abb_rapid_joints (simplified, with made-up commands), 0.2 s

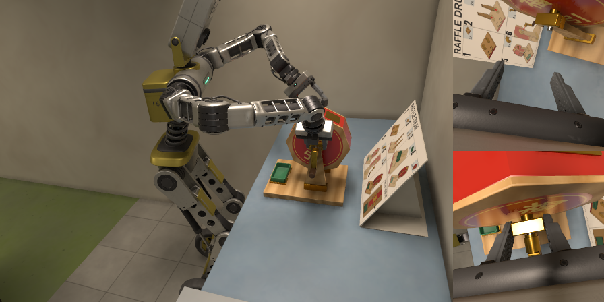R joints 108 55 -114 88 -53 61 123, 508 -225 205, 12 51 -85, 98 -21 1, 43. L joints 107 26 -104 107 -120 54 -10, 521 -11 261, 64 -34 -69, -69 14 -71, 70. Torso joints 382. Base. Camera 425 -1307 808, -18 85 -49, 98 14 -11
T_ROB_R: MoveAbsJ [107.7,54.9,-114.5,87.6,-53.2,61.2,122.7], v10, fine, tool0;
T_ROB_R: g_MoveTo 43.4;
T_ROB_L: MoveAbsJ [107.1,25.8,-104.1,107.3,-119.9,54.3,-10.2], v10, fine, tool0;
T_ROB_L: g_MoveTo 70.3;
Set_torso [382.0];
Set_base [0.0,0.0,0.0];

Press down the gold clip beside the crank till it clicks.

T_ROB_R: MoveAbsJ [108.3,54.6,-114.8,87.6,-53.8,62.3,123.8], v20, fine, tool0;
T_ROB_R: g_MoveTo 33.3;
T_ROB_L: MoveAbsJ [107.3,25.6,-104.0,107.2,-119.6,54.4,-10.4], v20, fine, tool0;
Set_torso [381.0];
Set_base [0.1,-0.1,0.0];
